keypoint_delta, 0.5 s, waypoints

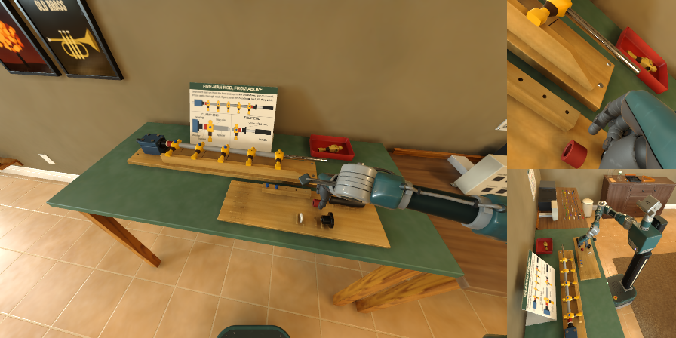R 225 474 346, 1 100 -1, 17 1 98, 30, tips 15 15 125, 15 77 125, 6 43 75, -10 40 66, -22 39 60. Base. Head 0 44. Camera 528, 0 70 72, 100 0 0

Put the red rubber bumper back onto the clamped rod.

R500524499503500514498500487t500510500i500490500m500500499r500500500l500500500 B500500500
